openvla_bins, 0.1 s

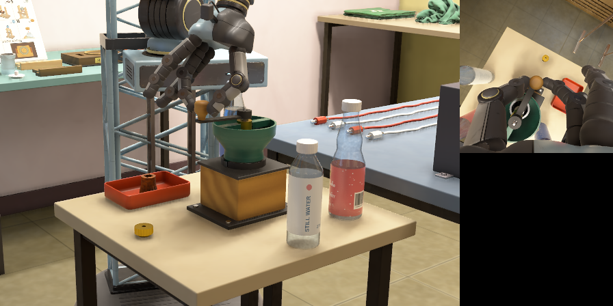R -48 -92 1339, -28 95 -17, -89 -18 43, 20, tips 0 -23 175, 30 95 176, 0 20 177, -30 102 174. Camera 1318, 1 -96 -27

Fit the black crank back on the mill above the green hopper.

128 130 128 131 129 125 8 128 128 128 128 128 128 128 128 128 128 128 128
